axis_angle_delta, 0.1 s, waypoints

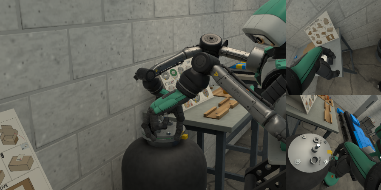R 482 -109 110, 0 0 -100, -64 -77 0, 8, tips 18 30 107, 18 62 108, 6 45 63, -10 42 56, -22 42 51. L 339 400 231, 0 -1 -100, -99 -17 1, 44, tips 15 -17 125, 24 -76 125, 6 -77 125, -10 -40 66, -22 -39 60. Base. Camera 104 1205 567, 33 -91 -26, -94 -34 -3

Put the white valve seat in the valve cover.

right position: 3.4 -1.3 -1.6; rotation: -0.14 -0.19 0.97 0.2; gripper: 0.0; thumb: 0.0 0.6 -0.3; index: 0.1 -0.7 -0.3; middle: 0.0 0.0 0.1; ring: 0.0 -0.1 0.1; little: 0.1 -0.2 0.1
left position: 0.0 -0.1 0.0; rotation: -0.17 -0.37 -0.91 0.4; gripper: 4.4; thumb: 0.0 0.0 0.0; ring: 0.0 0.0 0.0; little: 0.0 0.0 -0.1
base: 0.0 0.0 0.0
